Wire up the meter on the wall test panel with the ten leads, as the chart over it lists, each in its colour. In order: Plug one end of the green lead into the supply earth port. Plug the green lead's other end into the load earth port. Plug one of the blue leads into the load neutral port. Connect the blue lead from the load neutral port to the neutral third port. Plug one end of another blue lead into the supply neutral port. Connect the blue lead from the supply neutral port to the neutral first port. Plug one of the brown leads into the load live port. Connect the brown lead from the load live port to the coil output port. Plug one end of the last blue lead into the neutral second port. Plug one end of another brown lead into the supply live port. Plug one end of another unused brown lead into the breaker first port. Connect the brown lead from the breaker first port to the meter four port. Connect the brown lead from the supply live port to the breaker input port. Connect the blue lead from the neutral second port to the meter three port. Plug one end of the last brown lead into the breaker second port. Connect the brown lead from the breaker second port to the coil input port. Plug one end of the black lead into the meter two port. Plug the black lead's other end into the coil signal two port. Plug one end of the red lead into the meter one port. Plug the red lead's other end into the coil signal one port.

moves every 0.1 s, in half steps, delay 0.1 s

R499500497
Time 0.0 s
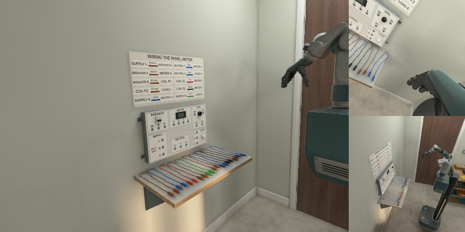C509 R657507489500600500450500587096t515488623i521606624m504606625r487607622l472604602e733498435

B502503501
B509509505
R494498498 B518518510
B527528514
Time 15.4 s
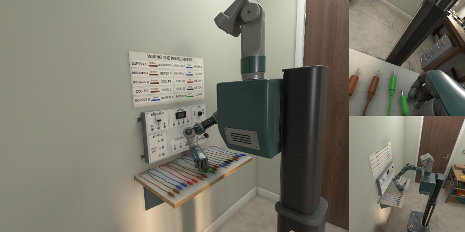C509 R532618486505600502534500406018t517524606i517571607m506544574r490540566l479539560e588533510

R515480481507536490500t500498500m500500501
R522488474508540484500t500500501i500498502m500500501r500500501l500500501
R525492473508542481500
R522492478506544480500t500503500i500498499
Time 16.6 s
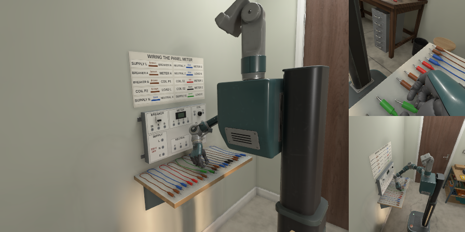C509 R535613488541589479448503415011t518529606i517565608m506543575r490540566l479539560e597532510

R491502511491514496500
R499500502497504498500
hold
hold
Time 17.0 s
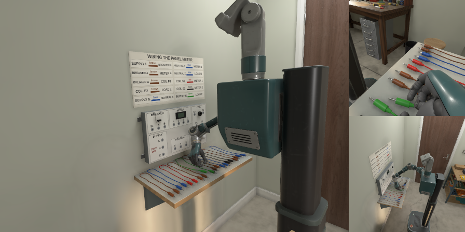C509 R534614490541586469440500420011t518529606i517565608m506543575r490540566l479539560e595534510

R496506488
R493514478
R490520475
R489522476
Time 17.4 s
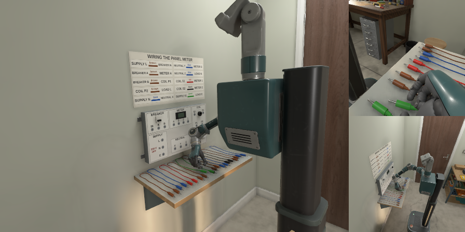C509 R533616487541586469441500420011t518529606i517565608m506543575r490540566l479539560e594535510

R493522481
R498522492
R501520496
R499514497
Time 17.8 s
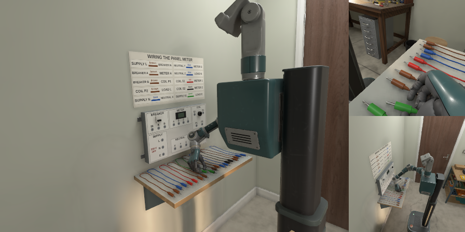C509 R532621485541586469440500420011t518529606i517565608m506543575r490540566l479539560e592538509

R499508497
Rt499500500
R501506498
hold
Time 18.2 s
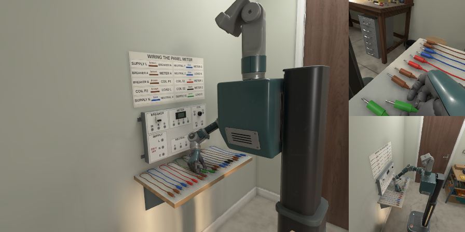C509 R532622485541586470441500420011t518529606i517565608m506543575r490540566l479539560e591539509

hold
hold
Rt498503500i500498500
R501504496t499505500i501495500
hold
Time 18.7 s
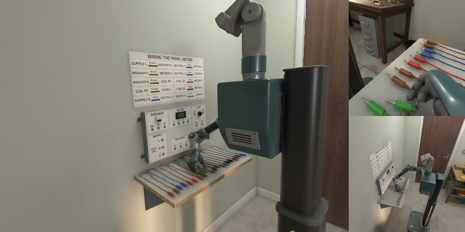C509 R532622485541586470441500419010t518529606i518565608m506543574r490540566l479539560e591539509

Ri500495500
Ri500495500
Rt499502500i500495500
Rt499503500i500495500
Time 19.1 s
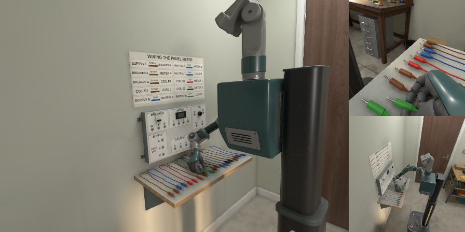C509 R531622485541586470441500420003t518533606i518559608m506543574r490540566l479539560e591539509

Rt499501499i500498499
Rt500505497i501494496m500500498r500501498l500500498
Rt501510495i502490494m500500497r500500497
Rt501511495i502489494m500500497r500500497l501500497
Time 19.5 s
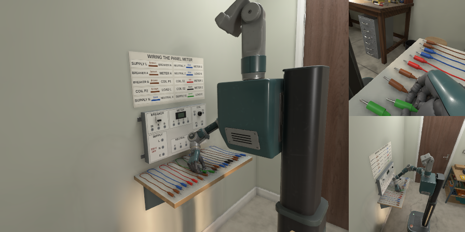C509 R531622485541586469441499420001t518534605i518557607m506543573r490540565l479539559e591539509

R503504499i502490495m500500497r500500497
Ri502490495m500500497r500500497l501501497
Rm500500497r500500497
Rm500500497r500500497l500500498
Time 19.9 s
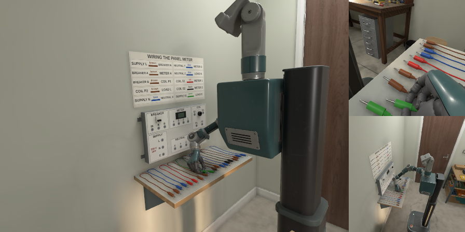C509 R531622485541586470441499419000t518535605i519557607m506543569r490540562l479540555e591539509

Ri502489494m500500497l500500498
Rm500500497r500501497l500500498
hold
Rm500501497r500501498l500501498
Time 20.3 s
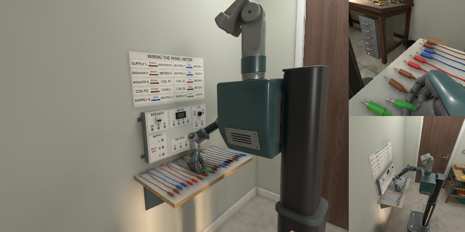C509 R531622485541586469441499419000t518535605i519557607m506543565r490541559l479540553e591539509

Rt501512494i503487493m500501498r500501498
R504496498t502519489i504481488m500501499r500501499l500501499e498488503
R504486498t503522486i505478485r500501499e502484504
R505476496501500498500t503523485i505478484r500501499
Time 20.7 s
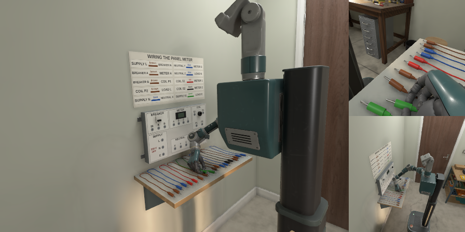C509 R532621485541586470441500419000t518535606i519556608m506544563r490542557l478541551e591538509

R507468490t502521488i504480487m500501499l500501499
R508468484504496501500t502516491i504484490m500501498r500501498
R510470481507492500500t501512494i502488493l500501499
R509470479513482499500
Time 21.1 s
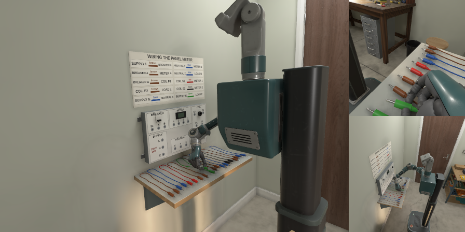C509 R533615483542587472442502418001t518535606i519556609m506546562r490543555l478542550e594534510

R505468482520472499500
R498464484525462502500t503515491i498487491m500500501
R493464486524456504500t504517489i497486490r500500501l501499501
R490462486521452504500t505519488i499483488
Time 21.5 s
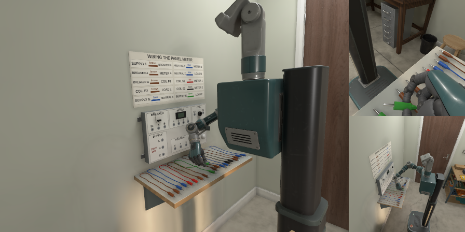C509 R534608481544589496462514408001t516535607i521556608m506546562r490543555l478543550e592527511

R489462488521452504500
R485464490517450507500t504514492i502487492m500500499r499501499l500501499
R482466491514448507500t503512494i501489494
R478468493510448507500
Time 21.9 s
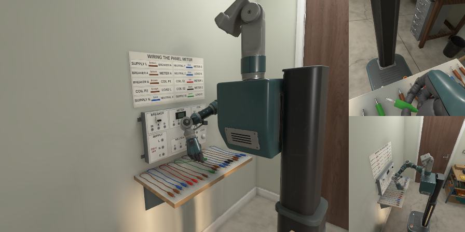C509 R531601480537590524497527404001t518535606i519556608m506546562r490544555l478542550e583520511

R477470495508448505500m500500501l500499501
R473474497507448504500
R471478497505448503500
R468480501503446502500
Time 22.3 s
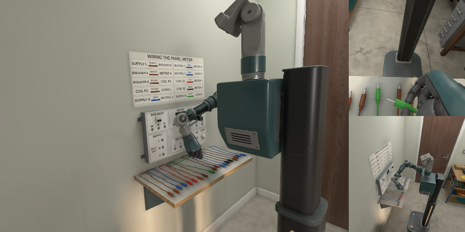C509 R525594481520589540533533411001t518535606i519556608m506546562r489544555l477542551e574515510

R467484502503446502500e458480487
R465488503503448499500
R463490505502448497500
R461496508502446497500
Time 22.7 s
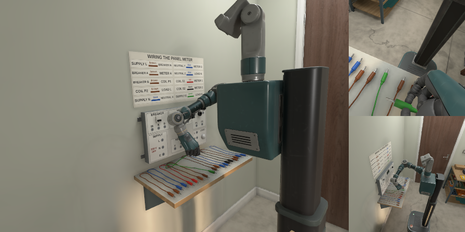C509 R516591482502589546565534432001t518535606i519556608m506546563r489544555l477542551e565511507

R461500508502446497500
R460504510503448495500
R461506512506448494500
R460510514507446493500
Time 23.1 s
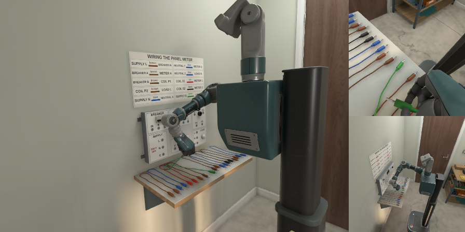C509 R507592485487588546588532464001t518535606i519556608m506546563r489544555l477542551e556510503

R460514517507448493500
R461518520509448494500
R462520521509448494500
R464520519511448495500t502513493i503488493r500499501l501500500
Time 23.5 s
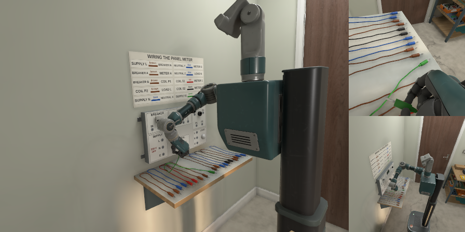C509 R498595489474587543596527503001t518535606i519556608m506546563r489544555l477542551e548511499

R467522521512450496500
R469524522511454498500t502515492i503487492e496522499
R472522525511456498500t502517490i503485490e506532506
R478522522511462498500t503519488i504483488e511532509
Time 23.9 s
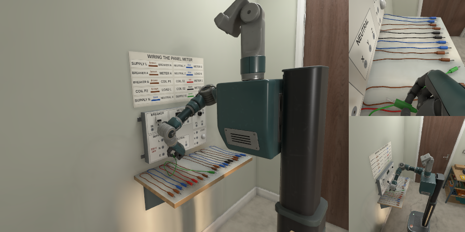C509 R490600494463585538589522539001t518535606i518556608m506546563r490543556l478542551e545513497

R483520518510468499500t503521486i504481486
R486514515507474500500t503521487
R489510509504480501500t502517490i503485490m500500499r500501499l500501499
R495504504t501512493i502489493
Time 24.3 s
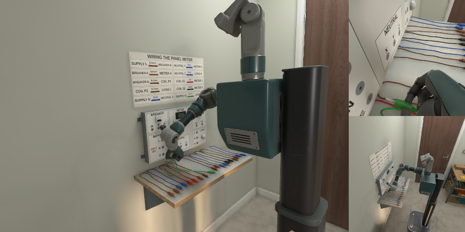C509 R486604498456583533578518560001t518535606i519556608m506546563r490543556l478542551e547517498

R500500500502496501500t502512494
hold
hold
hold
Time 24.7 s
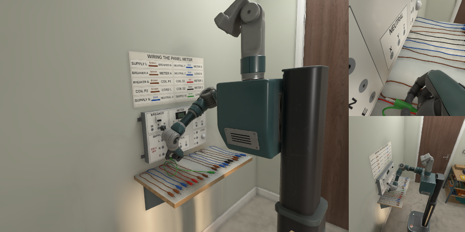C509 R486604499454583532576518563001t518535606i519556608m506546562r490544555l478543550e547517499

R494498501
R491498506500498500500
R488498507502496501500
R490498508502494501500
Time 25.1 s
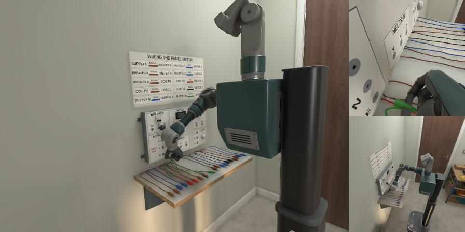C509 R484604500454583532575518563001t518535606i519556608m506546562r490544555l478543550e547517499

R490498508
R490498508500496500500t501512494m500500501l501499501
hold
hold
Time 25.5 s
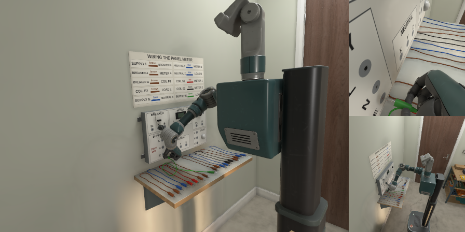C509 R482604502453583530573518566001t518535606i519556608m506546562r490544555l478542550e547516499

R499498497502500501500
hold
hold
R498500499
R497502501
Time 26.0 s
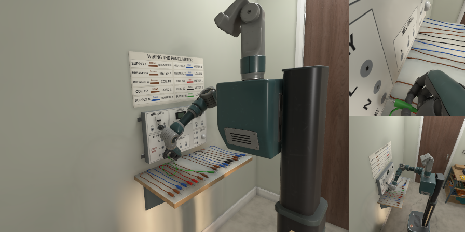C509 R482604502452582531573518566001t518535606i519556608m506546563r490544555l478542551e547516499

R496502502
R496498502
R496494502
R495490504t502513493i502488493
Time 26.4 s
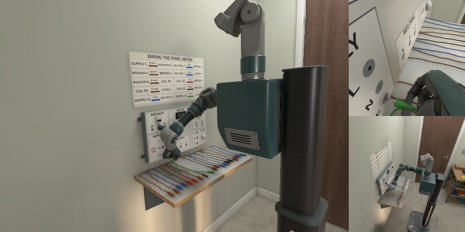C509 R481604503452582531573518566001t518535606i519556608m506546563r490544555l478542551e547517498

R491488506503500502500t503516491i503486491
R491488506507498504500t503518490i502483489
R488490507512496510500t503520488i502481486
R488494511516496513500t504522486i505479485
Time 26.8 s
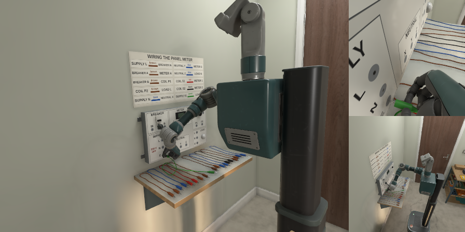C509 R480602504451581532572517567001t517535606i519557609m506546563r490544555l478542551e547516498

R484496513t504524484i505477482
R483496511
R482494512503500502500
R478496515t505523484
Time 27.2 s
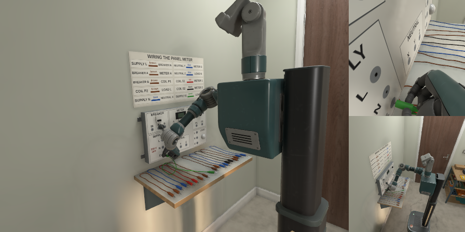C509 R479602506447576536570517569001t516536606i518557609m506546563r490544555l478542551e546516498

R477496516
R479496517
R478496519t506522486
R476496522
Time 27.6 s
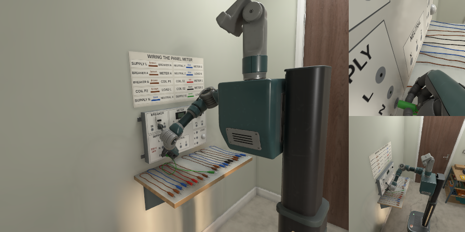C509 R478601506447576537571516569000t515536605i518558609m506546563r490544555l478542551e545517497

R479498517
R484496513
R494498506
R504500498
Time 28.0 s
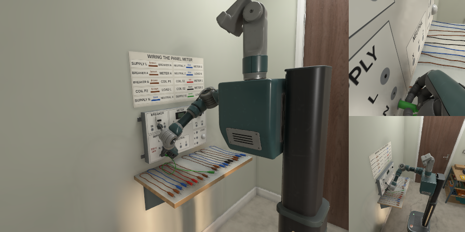C509 R477601507446576537571516569001t515536605i518558609m506546563r490544555l478542551e545517497

R505500496
hold
Re532548516
hold
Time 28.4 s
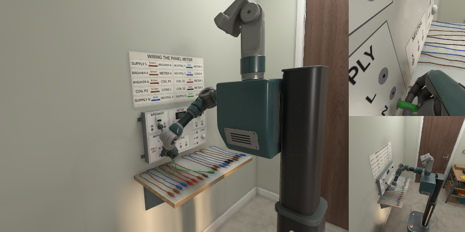C509 R477601507446575537570516569001t516536605i518557609m506546563r490544555l478542551e546517498

Rr500499500
R500500500t503516491i504483488m500499503r500498502l500499501
Rt502503498i501496495m500499506r500496504l501498505
Rt501494502i499507498m500499509r500499506l500499505
R501498498t501492503i499508499m500499508r500499509l501499507
R508490496t501492503i499508500
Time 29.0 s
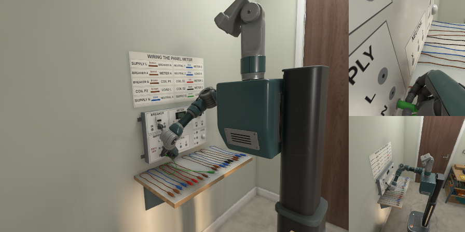C509 R477601507446575537570516569002t517534605i518559607m506544569r490540560l478540555e546517498

R511484491498502499500t501497500i500503501m500500503r500500506l501499503
R515478484496508499500r500500502
R519474479496514499500
R525474473491524499500t500501499r500500499
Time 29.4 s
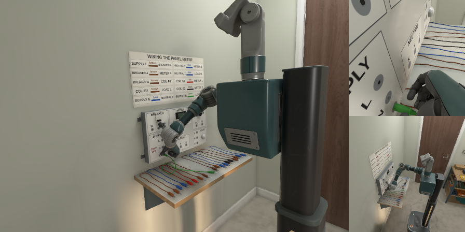C509 R480599506447576537572517567012t518528607i518566608m506544574r490540567l479539560e547514499

R531478468488534497500
R536480464483542496500
R540482461481546500500
R545482465483548501500e522532514
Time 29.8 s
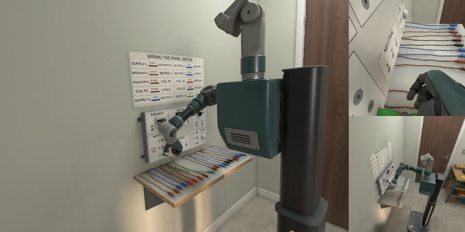C509 R487594500457580542586521547012t518528606i518566608m506544574r490540567l479539560e548513499

R548486467482548502500
R550488471483548503500
R549488473485550505500e524488514
R550494475486550507500e531488515
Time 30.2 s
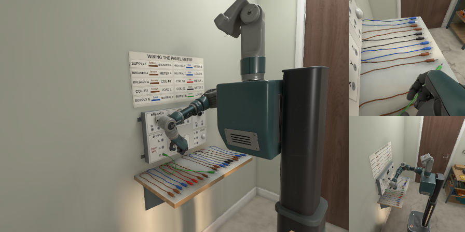C509 R498591493471585544596528510011t518528606i518566608m506544574r490540567l479539560e554518502

R552496479487550508500
R554500483488550507500
R553502485490552508500
R550508485493552507500
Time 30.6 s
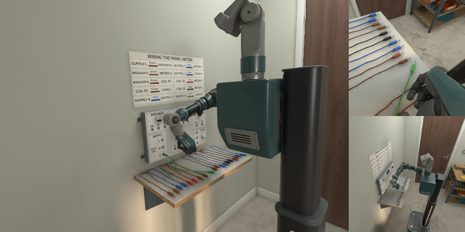C509 R510590489482588544590532471011t518528606i518566608m506544574r490540567l479539560e562518506

R551510488494552506500
R549514491495552504500
R547518495496552502500
R544522495494552501500
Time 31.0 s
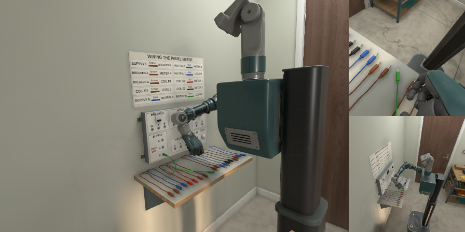C509 R521593487496589544570535438011t518528606i518566608m506544574r490540567l479539560e574521510

R541524496493552500500
R538528496492550497500
R534530499492550495500
R529532500490550493500
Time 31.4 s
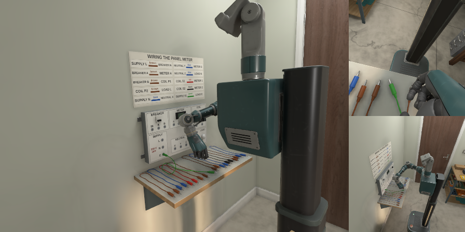C509 R531598486512591539541531414011t518528606i518566608m506544574r490540567l479539560e586526511

R526534500487550494500
R522536500484548495500
R518534502480544494500
R513532502477542495500
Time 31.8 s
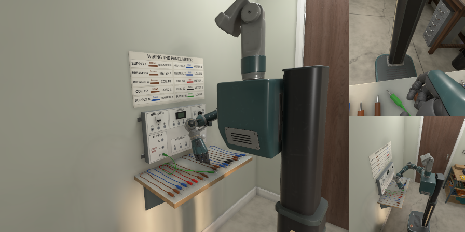C509 R538606486528593522507521403011t518528606i518566608m506544574r490540567l479539560e594531510

R509530501478538497500
R506526502479530498500
R504520501482522498500
R503510499489512498500
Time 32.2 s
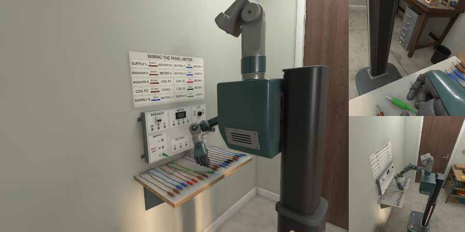C509 R540613486534594498479505402011t518528606i518566608m506544574r490540567l479539560e600536509

hold
hold
R500506488499504494500t500501500i500498500
R500514481497510491500t500503499i500497499r500500499
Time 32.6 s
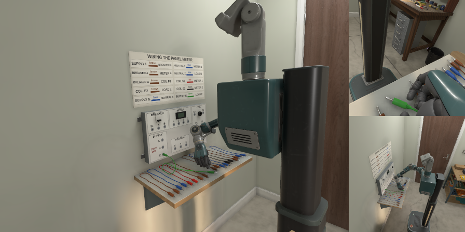C509 R541614486535593491474500403011t518528606i518566608m506544574r490540567l479539560e601538509

R502520479496510488500t500501500i500499500
R500522481496510488500
R500522486498506492500
R500522493
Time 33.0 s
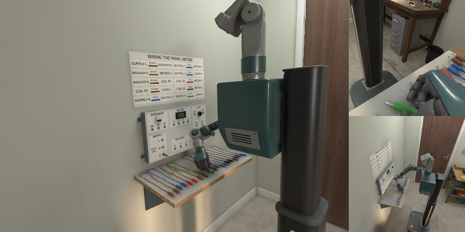C509 R541618482541590486467500406009t518530606i518564608m506544574r490540566l479539559e599540508

R499518497500500500500
R499514497t500502500i500497500
R501508498t499504500i500495500
R501504498i500495500
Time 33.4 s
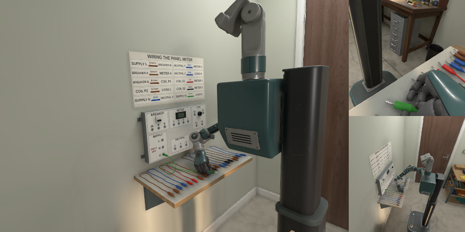C509 R541622481543589485466500406009t518530606i518564608m506544574r490540566l479539559e597543507

Rt500503500i501495500
Rt500502500i501495500
Rt500499500i500499500
Rt499502499i500497498m500500499r500500499l500500499
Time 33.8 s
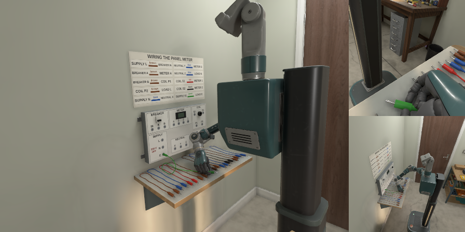C509 R541622481542589485466500406003t518533606i519558608m506544574r490540566l479539559e597543507

Rt500506497i501494496m500500497r500500497l500500498
Rt501511495i502490494l501500497
Rt501515492i503486492m500500497r500500497
R501500496t501515492m500500497r500500497l501501497
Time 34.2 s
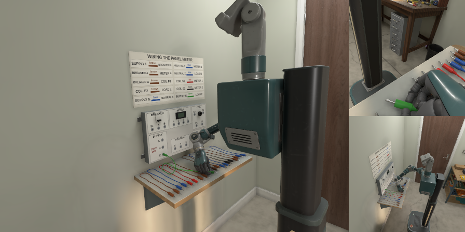C509 R541622481542589485466500406001t518534605i519557606m506544572r490540564l479539557e597543507

Rt501517491i503485492m500500497r500500497
Ri503484491m500500497r500500497l500500498
Rt501518490m500500497r500501497l500500498
Rm500500497l500501498
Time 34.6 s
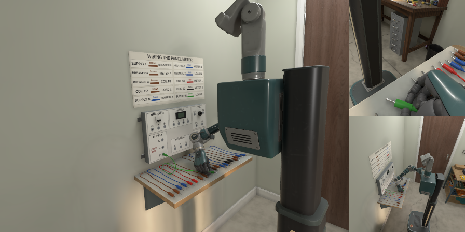C509 R541622481542589485466500406001t519534606i519556607m507544568r490540560l479540554e597543507

hold
Rm500500497r500501498l500501498
hold
hold
